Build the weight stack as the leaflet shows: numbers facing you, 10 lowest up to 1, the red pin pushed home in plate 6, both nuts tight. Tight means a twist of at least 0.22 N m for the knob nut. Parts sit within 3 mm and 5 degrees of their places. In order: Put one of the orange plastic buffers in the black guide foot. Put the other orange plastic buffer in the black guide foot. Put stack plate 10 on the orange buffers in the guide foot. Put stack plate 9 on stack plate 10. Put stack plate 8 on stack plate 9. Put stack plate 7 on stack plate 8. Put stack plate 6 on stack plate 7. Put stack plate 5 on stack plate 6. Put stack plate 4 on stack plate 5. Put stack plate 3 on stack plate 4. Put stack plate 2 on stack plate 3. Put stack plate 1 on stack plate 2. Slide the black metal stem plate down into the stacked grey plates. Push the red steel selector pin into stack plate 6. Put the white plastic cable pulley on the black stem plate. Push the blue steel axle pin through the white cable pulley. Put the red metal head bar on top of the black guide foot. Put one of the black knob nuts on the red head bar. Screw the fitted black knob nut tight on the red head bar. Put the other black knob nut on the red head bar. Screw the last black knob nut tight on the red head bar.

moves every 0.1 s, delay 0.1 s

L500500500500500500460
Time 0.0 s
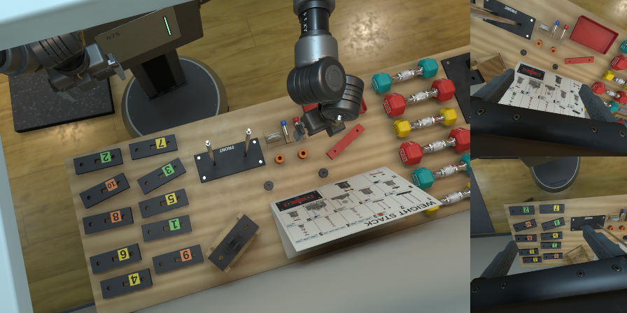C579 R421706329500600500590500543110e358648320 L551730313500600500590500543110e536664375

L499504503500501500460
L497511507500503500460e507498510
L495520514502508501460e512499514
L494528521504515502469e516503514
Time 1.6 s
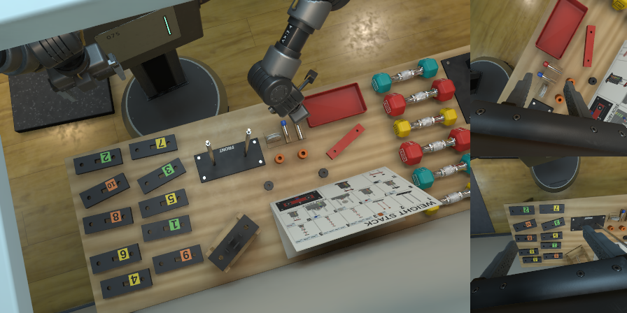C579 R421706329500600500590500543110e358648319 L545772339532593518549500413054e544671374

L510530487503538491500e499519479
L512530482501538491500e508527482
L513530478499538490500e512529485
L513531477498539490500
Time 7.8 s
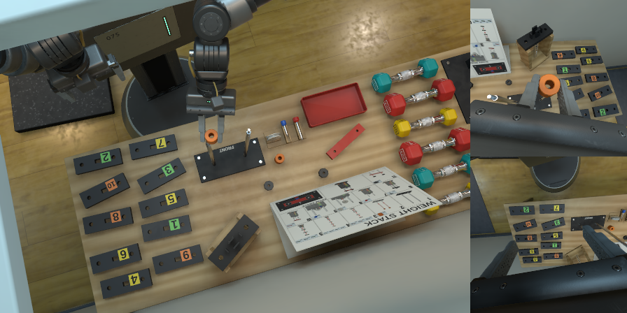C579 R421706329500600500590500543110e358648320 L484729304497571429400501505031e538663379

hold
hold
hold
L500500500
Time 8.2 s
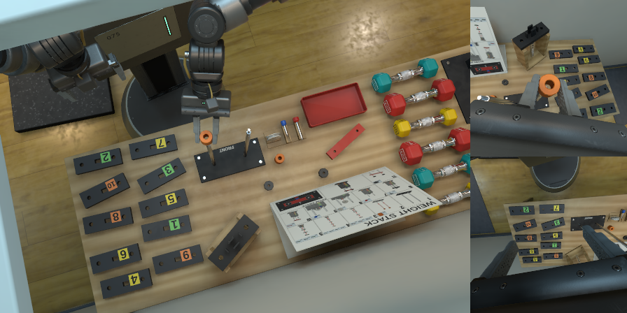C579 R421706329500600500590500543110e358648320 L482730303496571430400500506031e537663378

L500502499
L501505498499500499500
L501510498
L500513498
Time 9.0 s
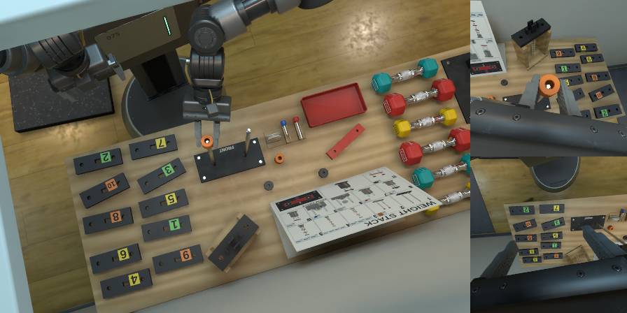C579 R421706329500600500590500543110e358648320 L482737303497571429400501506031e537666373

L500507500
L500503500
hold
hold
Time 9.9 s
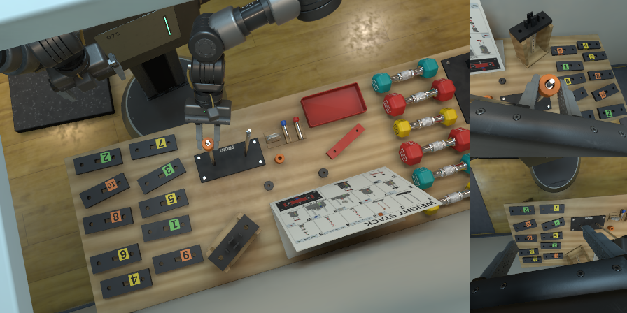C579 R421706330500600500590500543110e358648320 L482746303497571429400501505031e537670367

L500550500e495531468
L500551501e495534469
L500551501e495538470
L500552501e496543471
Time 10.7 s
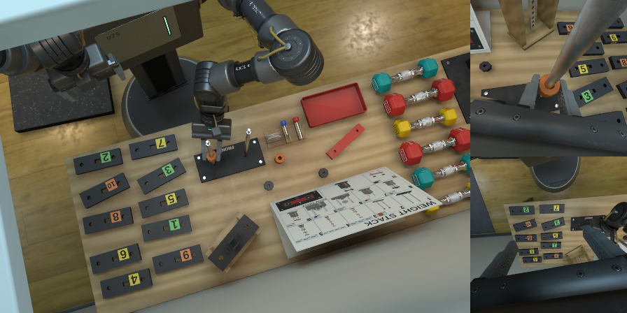C579 R421706329500600500590500543110e358648319 L482789303496571429400501506031e534701344

L500551501e511558495
L500548501e514556502
L500542501e517552507
L500532501e515541510
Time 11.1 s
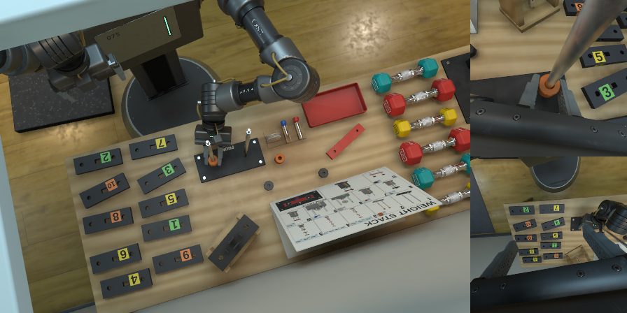C579 R421706329500600500590500543110e358648319 L482810303497571429400501505031e537725341

L500522501e513530510
L500512501e509516507
L500506501e505507504
Le502502501
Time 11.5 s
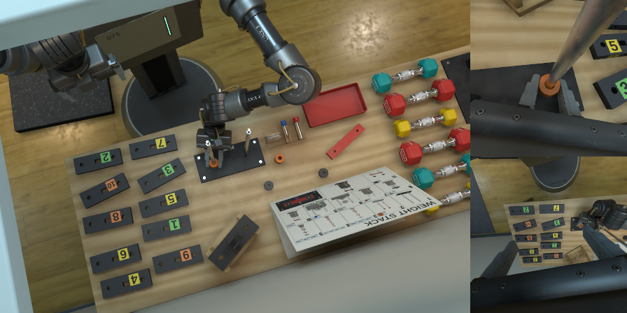C579 R421706329500600500590500543110e358648319 L482820303497571429400501505031e542738344

hold
hold
hold
L500500500500500500500
hold
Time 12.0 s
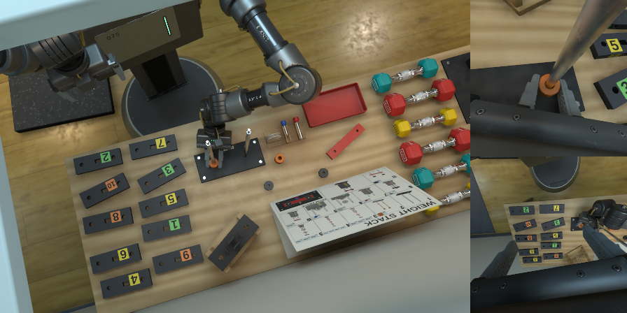C579 R421706329500600500590500543110e358648320 L482821303497570429400501505031e543739344

hold
hold
L500500500500500500516
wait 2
L500499500
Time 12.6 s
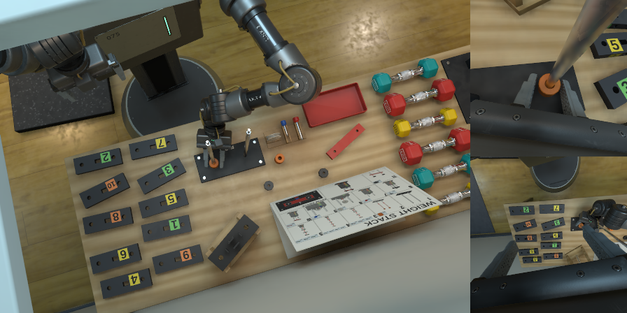C579 R421706329500600500590500543110e358648320 L482821303497570429400501505047e543739344

hold
L500499507
L501499516501501500500
L507497531505504500500
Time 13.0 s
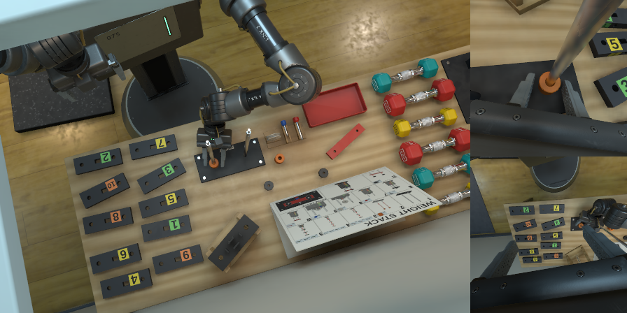C579 R421706329500600500590500543110e358648320 L482821305496570429400501505047e542739344

L514495543509507499500
L523490551515512498500
L531486554520517496507
L538484543520520495500e551467559
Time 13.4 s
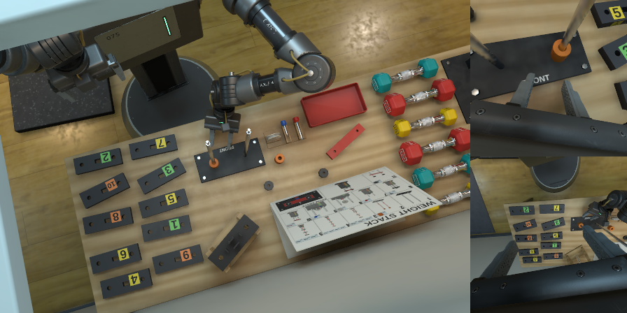C579 R421706329500600500590499543110e358648320 L489818322490581442402501518047e551734351

L543484528517522495500e547472564
L547483505510522497500e541480567
L549484486504522500500
L551485471497523503500
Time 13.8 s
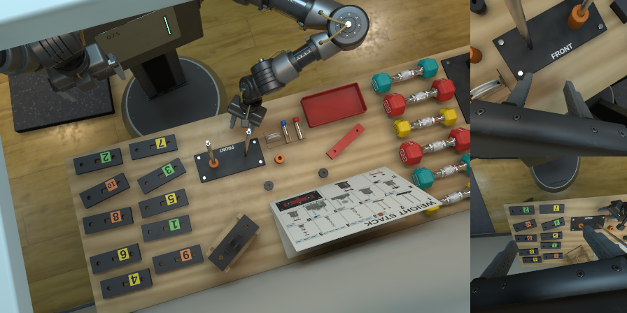C579 R421706330500600500590500543110e358648319 L507811331481591463412501547054e570722376

L552485463491523507500
L549488461487522512500
L544493464485520514500e507516522
L534503472487516513500e503516506
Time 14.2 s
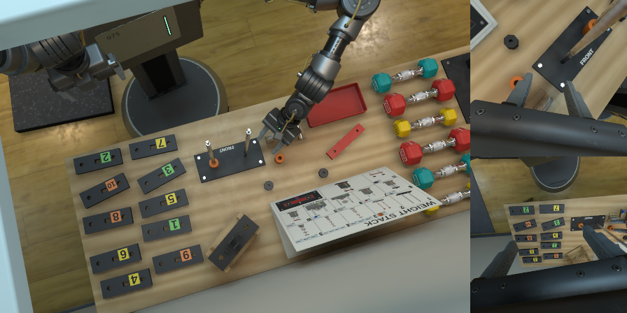C579 R421706330500600500590500543110e358648319 L527806316458582461431499572054e578725396

L525513480490511511500e500517496
L513518489494506507500e500517493
L505518496
L500512499499501500500
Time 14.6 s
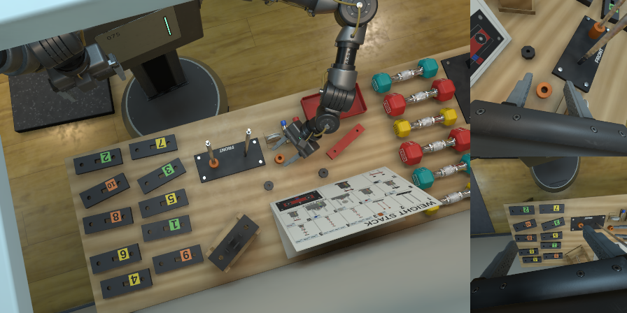C579 R421706329500600500590500543110e358648320 L536811309443571459442500581054e579732396

hold
L499500501500500500500
hold
L500500500
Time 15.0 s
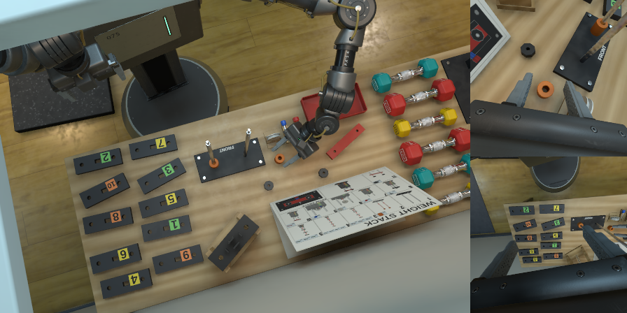C579 R421706329500600500590500543110e358648319 L536813309442571459442500582054e578734395

L500503500
L500509500
L500516500
L499522500
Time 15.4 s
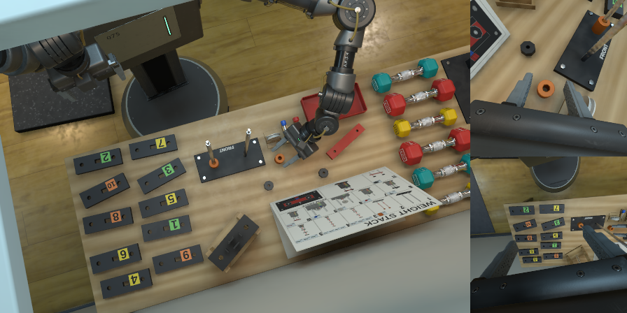C579 R421706329500600500590500543110e358648320 L536815309442571459442500581054e578735395

L499522500
L499516500
L501508500
L500503500
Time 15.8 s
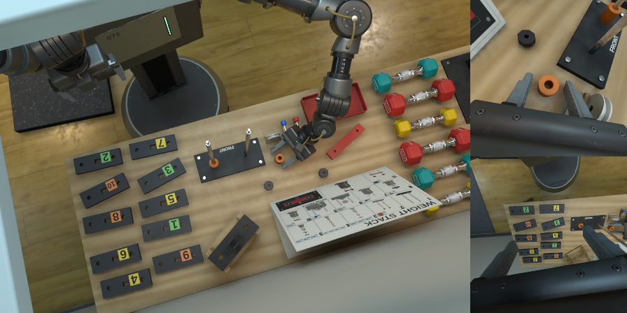C579 R421706329500600500590500543110e358648320 L536823309442571459442500581054e577739393

hold
hold
L500500500500500500460
L500500500500500500460
L500500500500500500460
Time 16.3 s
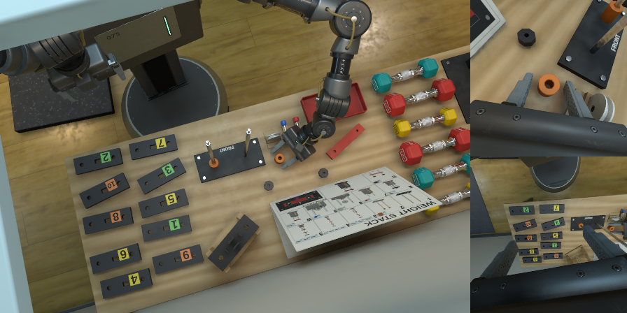C579 R421706329500600500590500543110e358648320 L536823309442571459442500581054e577740393

L500499500500500500460
hold
hold
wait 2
L500492500
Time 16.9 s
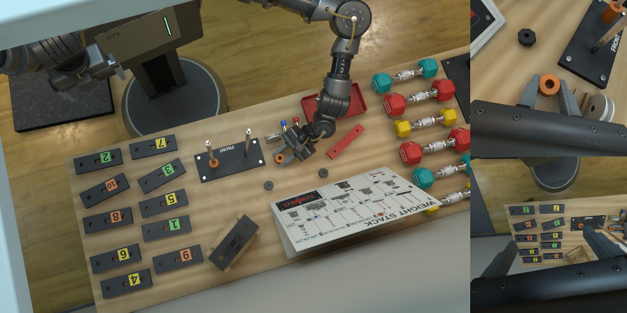C579 R421706329500600500590500543110e358648320 L536823309442571459442500581031e577740393

L499481501
L498465501500502500500
L496453502500505500500
L494442502500507500500
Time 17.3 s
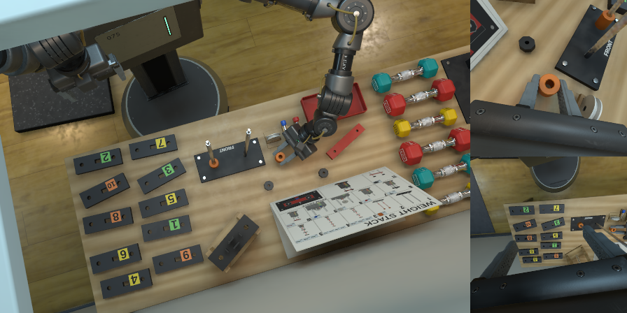C579 R421706329500600500590500543110e358648319 L536816309442571459443500582031e578736395

L492436503500508500500
L490432504500510500500e497461501
L489432504501510500500e496460500
L489432504501510500500e494461499
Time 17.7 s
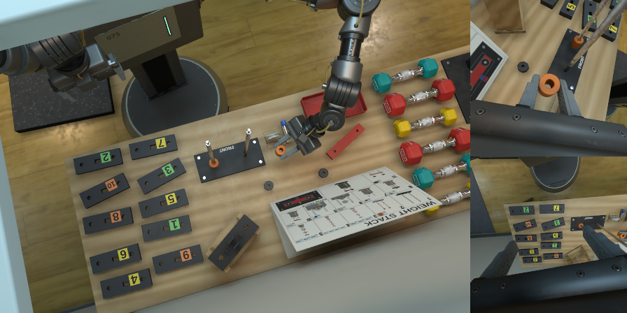C579 R421706329500600500590500543110e358648319 L533791310438571465452501588031e578722397

L490433504500510500500
L490433504500511500500
L489434504501511501500
L489434504501510501500
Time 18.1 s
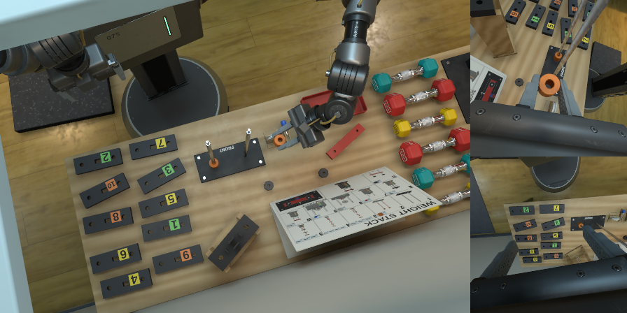C579 R421706329500600500590500543110e358648320 L529763312434571475465501594031e575707396

L487435503500510500500
L479443502500510500500
L471456501500510500500
L464472499500508500500
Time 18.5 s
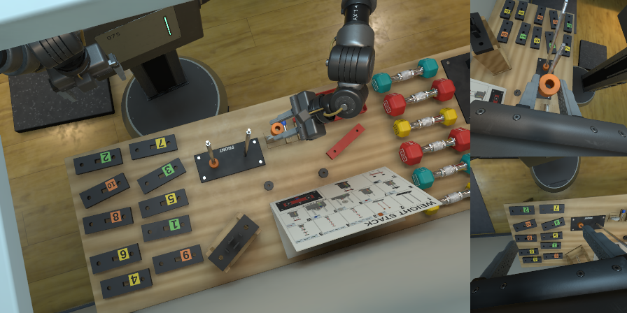C579 R421706329500600500590500543110e358648320 L523738314431571485478500598031e569692393

L462484497500506500500
L470494497500504501500
L479498498
L490500499
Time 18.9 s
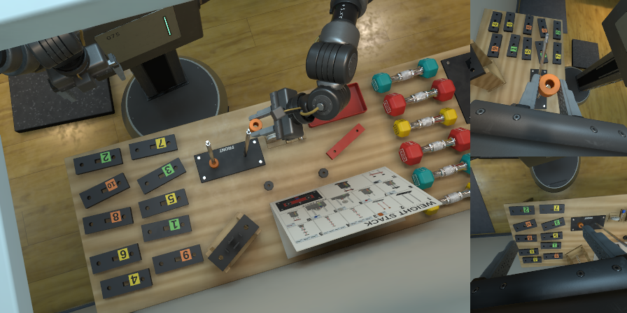C579 R421706329500600500590500543110e358648320 L509729313430571491488500599031e565688387

L497500500500500500500
hold
L500500500
hold
L500502500
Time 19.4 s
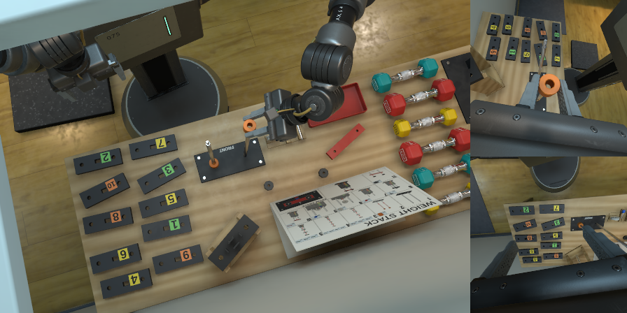C579 R421706329500600500590500543110e358648320 L506729313430571492488500599031e564689386

L500506500
L500511501
L500514500
L500515500
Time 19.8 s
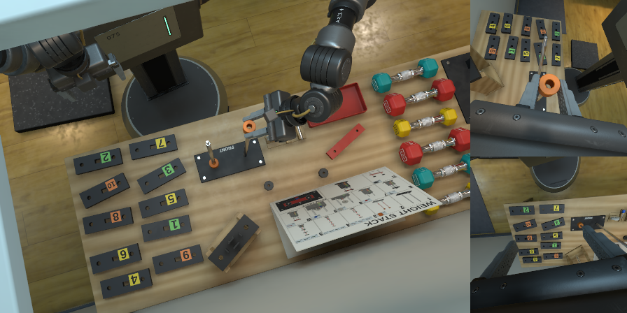C579 R421706329500600500590500543110e358648320 L506733313430571492488500599031e565690386

L500516500
L500515500
L500512500
L500507500
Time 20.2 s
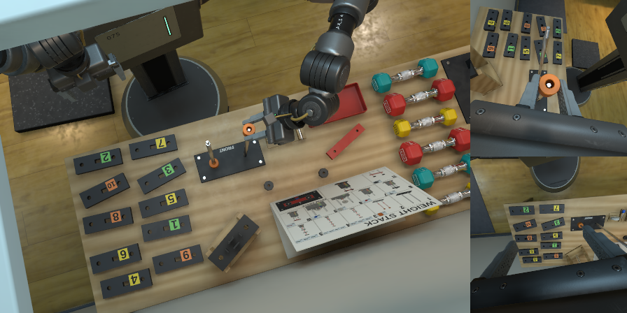C579 R421706329500600500590500543110e358648320 L506739312430571492488500599031e567693386

L500503500
hold
hold
L500507501
L500516500
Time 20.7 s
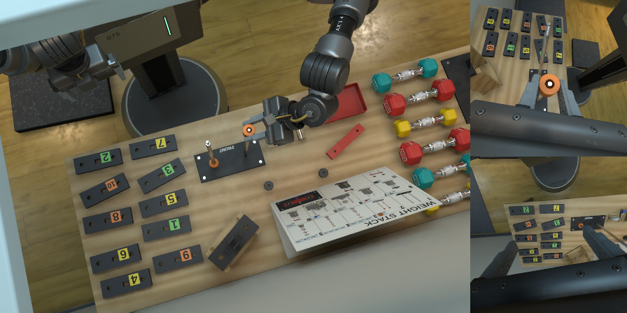C579 R421706329500600500590500543110e358648320 L506740312430571492488500599031e567695386

L500529500e505512499
L500539500
L500547500
L500551500
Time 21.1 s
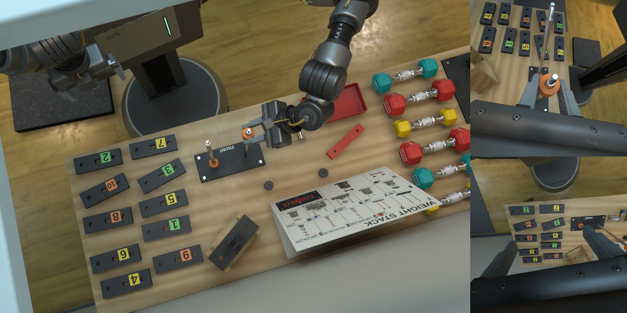C579 R421706329500600500590500543110e358648320 L506751313430571492488500599031e569699385

L500552500
L500552501
L500553501
L500553500
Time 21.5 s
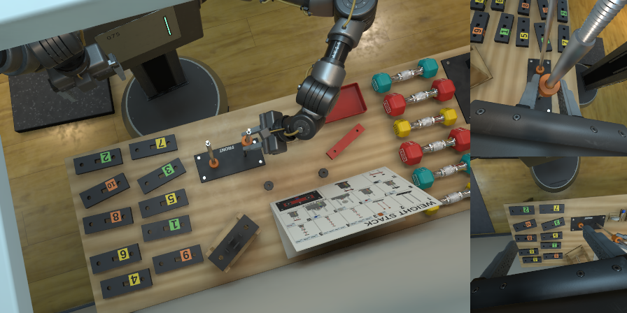C579 R421706329500600500590500543110e358648320 L506772313430571492488500599031e571710382

L500552500
L500550500e499524491
L500550500e497523490
L500551500
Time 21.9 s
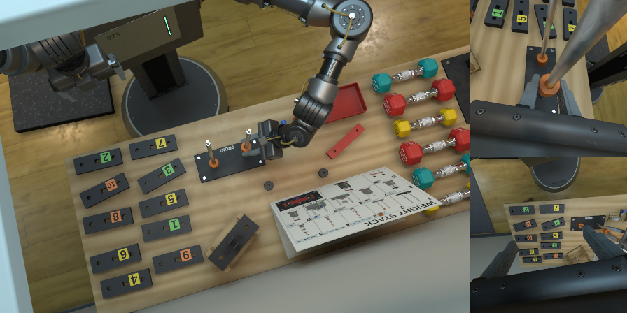C579 R421706329500600500590500543110e358648320 L506794313430571492488500599031e571722378

L500549500
L500544500
L500533500
L500522501
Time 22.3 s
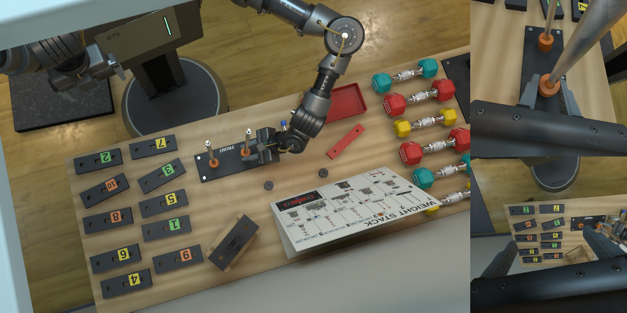C579 R421706329500600500590500543110e358648320 L506814312430571492488500599031e570733374

L500512501
L500505500
L500502500
hold
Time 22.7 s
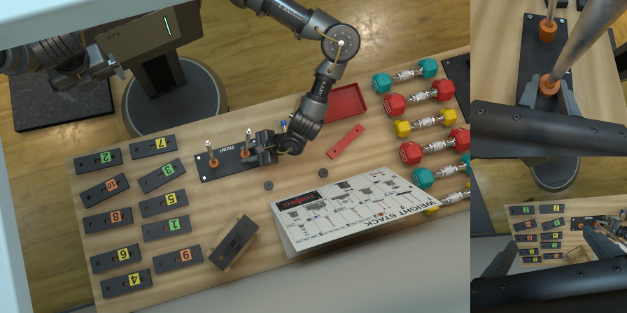C579 R421706329500600500590500543110e358648320 L506820313430571492488500599031e569737373

hold
L500500500500500500516
hold
hold
hold
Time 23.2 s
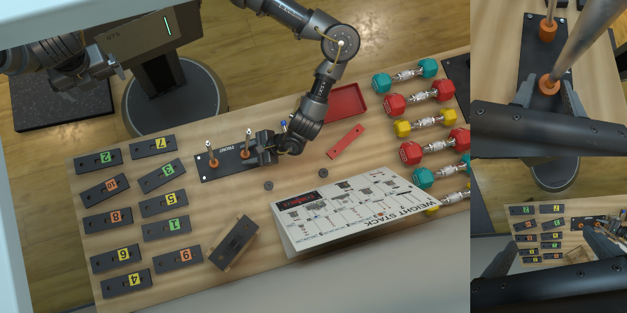C579 R421706329500600500590500543110e358648320 L506820313430571492488500599047e569737373

R498504499500500500462e497501500 L502497501
R496511496501501500500e492503497 L506491502
R492523490503504501500e486507491 L514480504
R487537485506509503500e484515479 L522469506500499499500
